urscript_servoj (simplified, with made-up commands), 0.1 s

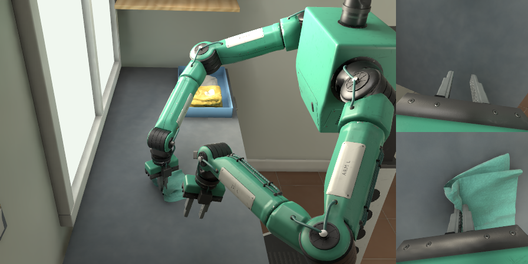R joints 70 9 -109 68 -101 64 -56, 600 -8 794, -2 -1 -100, -87 -50 2, 4. L joints 44 57 -65 121 50 -83 -25, 497 268 938, 24 0 -97, -97 -9 -24, 35. Torso joints 757. Base. Camera 542 1113 1782, -5 -83 -55, -100 3 3
right: servoj([1.2252, 0.1596, -1.8989, 1.1818, -1.7555, 1.1125, -0.9690])
right: rq_move(245)
left: servoj([0.7737, 0.9928, -1.1386, 2.1194, 0.8747, -1.4415, -0.4323])
left: rq_move(174)
set_torso([0.757])
set_base([0.000, 0.000, 0.0000])

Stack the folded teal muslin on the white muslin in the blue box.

right: servoj([1.2182, 0.1566, -1.9017, 1.1731, -1.7539, 1.1123, -0.9735])
right: rq_move(241)
set_base([0.000, 0.000, -0.0003])
